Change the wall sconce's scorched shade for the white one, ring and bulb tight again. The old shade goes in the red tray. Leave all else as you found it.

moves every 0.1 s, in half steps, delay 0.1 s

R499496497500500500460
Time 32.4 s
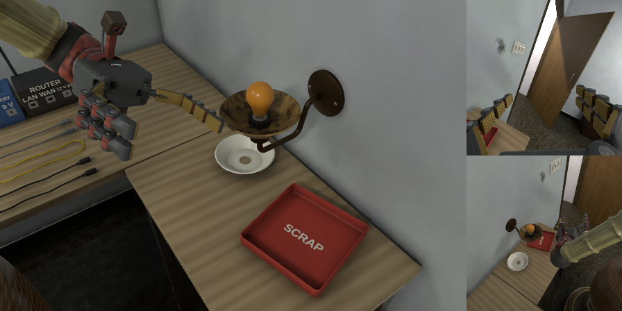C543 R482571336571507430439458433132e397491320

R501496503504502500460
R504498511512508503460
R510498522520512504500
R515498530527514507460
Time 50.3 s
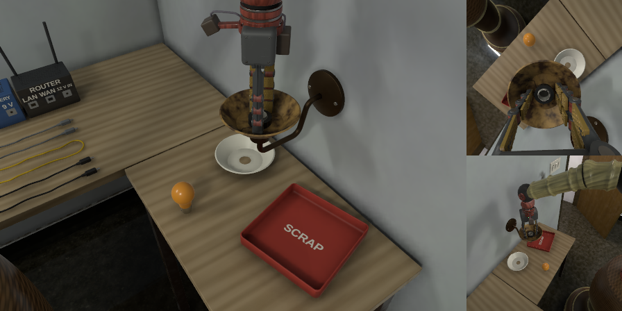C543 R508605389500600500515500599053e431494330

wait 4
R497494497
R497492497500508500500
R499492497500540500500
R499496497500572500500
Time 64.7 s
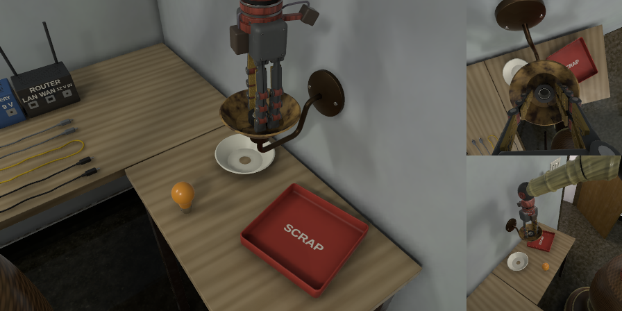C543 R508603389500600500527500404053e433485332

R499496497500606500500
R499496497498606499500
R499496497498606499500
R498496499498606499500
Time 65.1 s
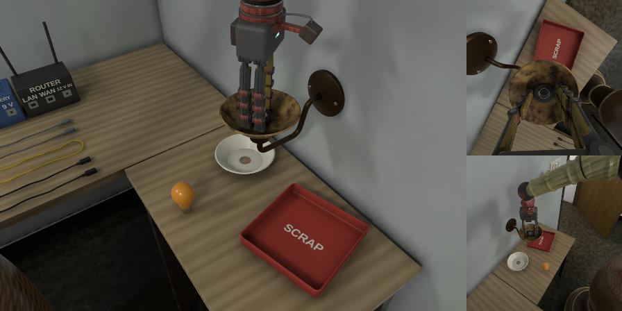C543 R508603389500600500450500413053e433485332

R499496497500608500500
R497496497500608500500
R499496497500606500500
R499494497497606501500
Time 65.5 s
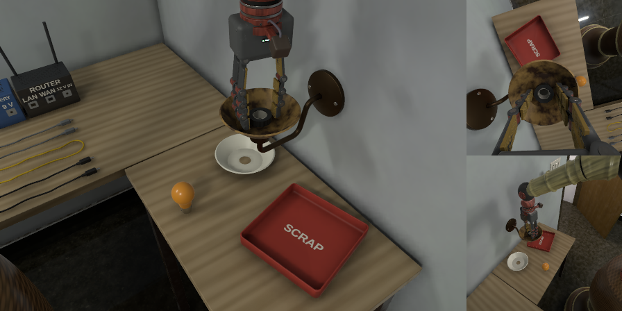C543 R508603389500600500403500476053e433485332

R499496497497606501500
R499496497500606500500
R497498497500606500500
R497496497500606500500
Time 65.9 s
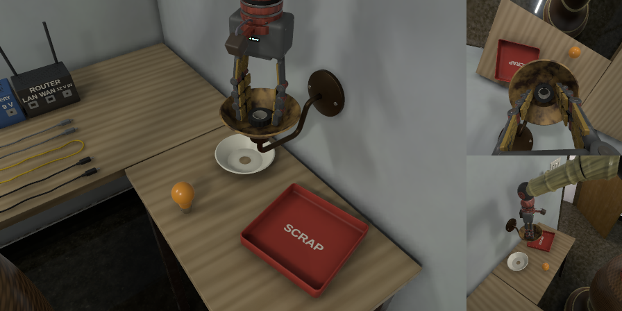C543 R508603389500600500416500554053e433484332

R497496497499606502500
R499496497499606502500
R499498497498608499500
R499496497498608499500
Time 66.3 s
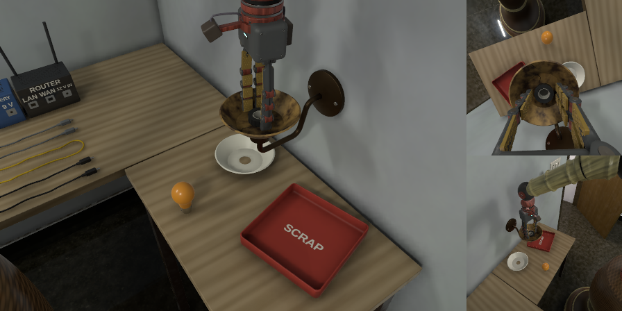C543 R508603389500600500480500598053e434484332

R497496497500606500500
R497496497500606500500
R499496497499606502500
R499496497500582500500
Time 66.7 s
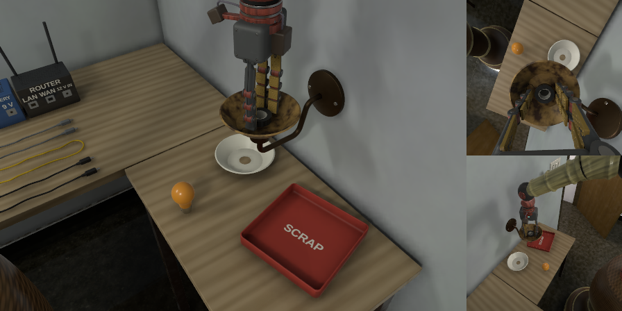C543 R508603389500600500558500582053e433484332

R499496497500540500500
hold
hold
R497498497500498500482
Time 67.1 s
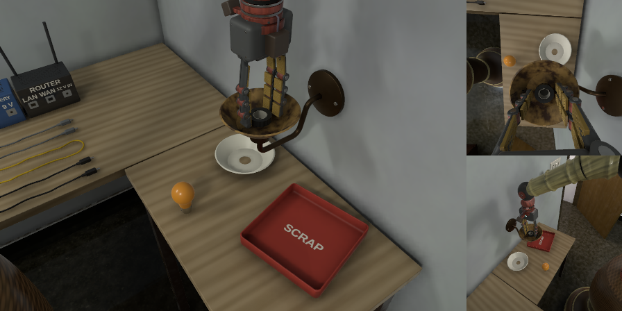C543 R508603389500600500578500563053e433484332

hold
hold
R499496497
hold
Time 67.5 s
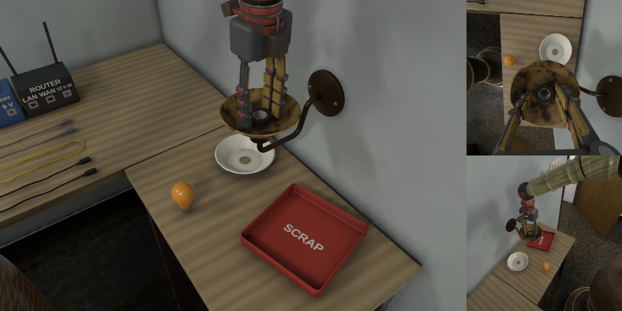C543 R508603389500600500577500563049e434484332

hold
hold
hold
hold
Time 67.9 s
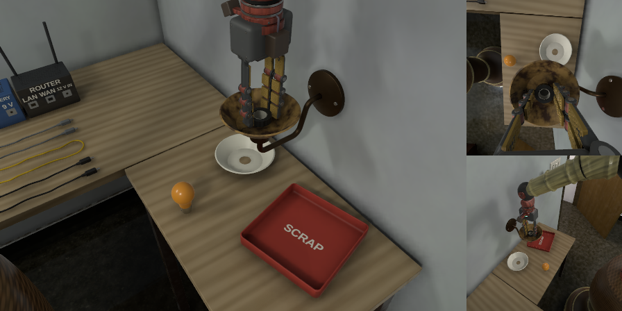C543 R508603389499600500577500563042e434484332

hold
R499496497500476500504
R499496497501434498500
R499496497503404499500
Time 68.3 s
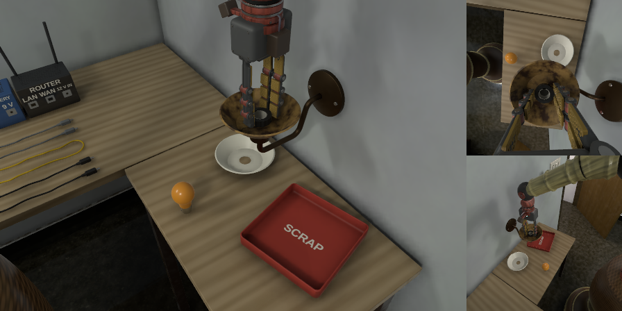C543 R508603389500600500561500579042e434484332

R499496497503394499500
R499496497503394499500
R499496497503394499500
R499496497503392499500
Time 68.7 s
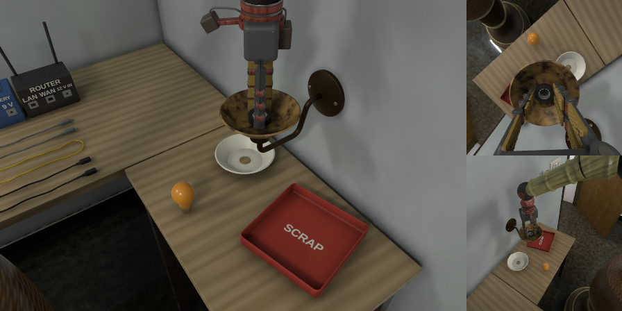C543 R508603389500600499495501600042e434484332

R499496497504392500500
R498496499504394502500
R498496499504394502500
R498496499504394502500
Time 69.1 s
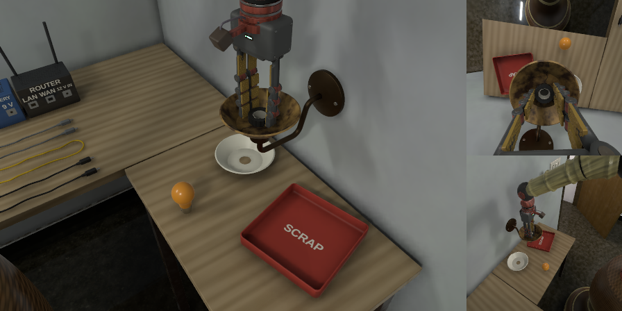C543 R508603389500600499424501566042e434484332

R498496499504394502500
R498496499504392502500
R498496499504392502500
R496496498502394501500
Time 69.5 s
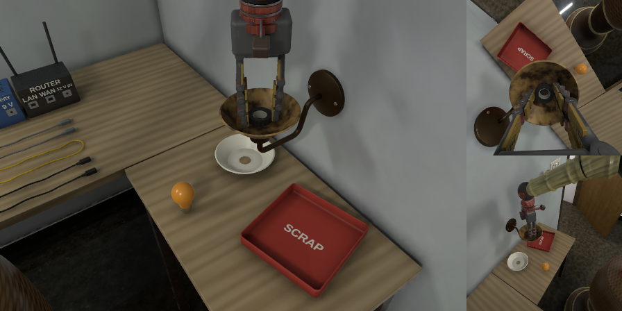C543 R508602389500600500400500490042e433483332

R496496498502394501500
R496496498502392501500
R496496498502392501500
R496496498502394501500
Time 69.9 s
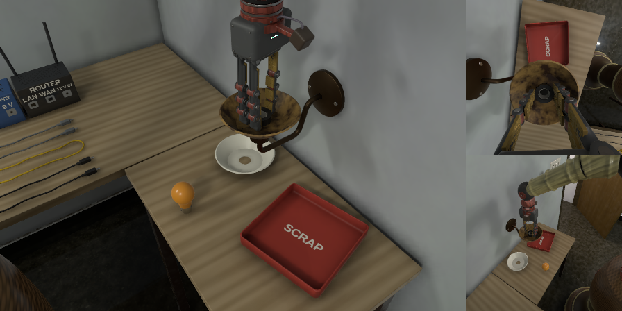C543 R508602389500600500438500421042e433483332

R496496498502394501500
R496496498502394501500
R496496498502392501500
R496496498502416501500
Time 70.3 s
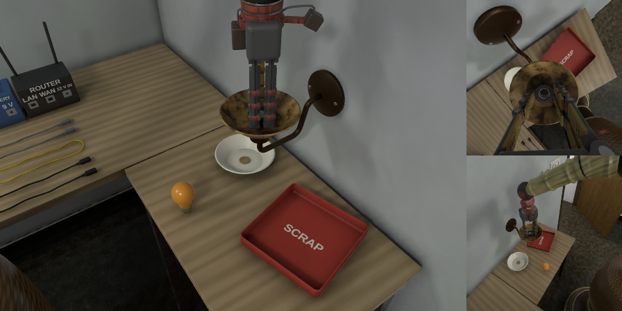C543 R508602389500600499524499403042e434483332

R497496497502460501500
hold
hold
R497496497502500501511
hold
